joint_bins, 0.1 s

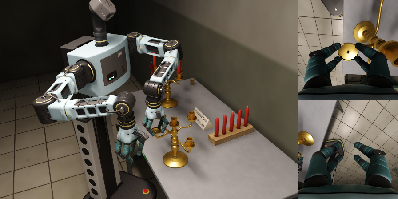R joints 93 72 -84 95 92 -98 120, 473 -399 1089, 0 0 -100, -13 -99 0, 28, tips 19 -22 131, 19 22 131, -19 22 131, -19 -23 131. L joints 93 -3 -102 83 95 -78 -40, 399 -103 986, 0 0 -100, 57 82 0, 32, tips 19 23 131, 19 -25 131, -19 -24 131, -19 24 130. Torso joints 769. Base. Camera 1039 -1097 1828, -48 72 -50, 85 52 -7

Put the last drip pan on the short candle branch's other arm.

128 128 128 128 128 128 128 64 128 128 128 128 128 128 128 128 128 128 128 128 128 128 128 128 128 128 128 40 128 131 129 128 122 130 128 122 129 128 134 130 128 128 128 128
